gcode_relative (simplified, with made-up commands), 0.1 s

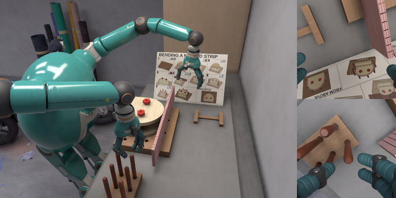R 451 -286 195, -1 0 -100, 58 82 0, 30, tips 0 -24 145, 12 23 147, -12 23 147. L 600 256 200, -10 5 -99, -92 38 11, 110, tips 0 64 146, 12 -63 147, -12 -63 147. Base. Camera 675 -774 739, -24 81 -53, 97 25 -6

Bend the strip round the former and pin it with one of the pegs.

T2 G91 G1 X0.2 Y-0.1 Z-18.7 A0.0 B0.2 C3.8 S109.8
